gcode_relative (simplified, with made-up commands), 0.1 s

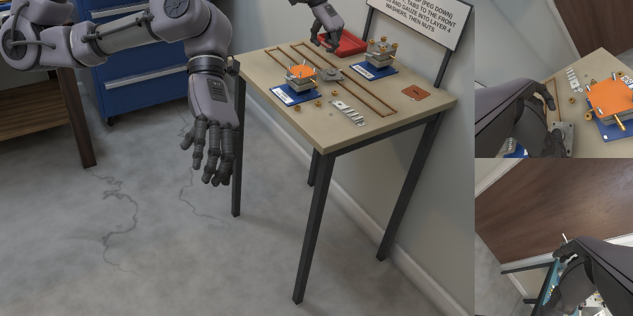R 339 -368 291, -13 -48 -87, 90 -42 10, 96, tips 15 -12 123, 26 105 124, 5 106 125, -16 106 122, -40 102 103. L 244 440 113, 1 0 -100, -96 27 -1, 18, tips 16 -23 108, 23 -69 109, 5 -44 74, -11 -40 65, -27 -38 58. Base. Camera 670 -828 797, -37 65 -66, 85 52 3

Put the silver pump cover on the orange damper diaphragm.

T2 G91 G1 X1.9 Y7.3 Z-5.7 A-0.1 B0.1 C7.5 S20.4
